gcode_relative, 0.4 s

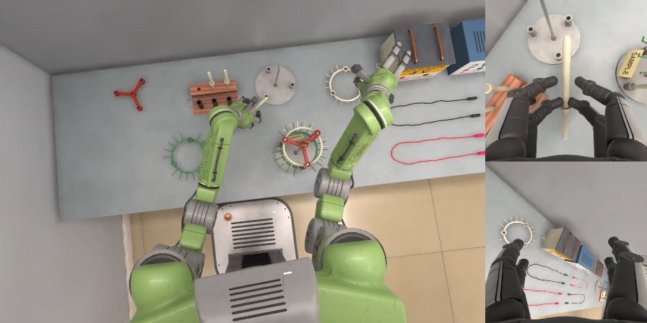R 562 -417 397, 66 -42 -62, 34 -57 75, 126, tips 18 -74 147, 18 74 147, -18 74 147, -18 -74 147. L 550 -44 109, 29 -39 -87, -85 -52 -5, 25, tips 18 20 147, 18 -21 147, -18 -11 143, -18 10 143. Base. Camera 235 -2 1345, 11 1 -99, -11 -99 -2

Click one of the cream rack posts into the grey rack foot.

T2 G91 G1 X18.7 Y-17.3 Z17.7 A-12.9 B-8.2 C2.9 S25.3
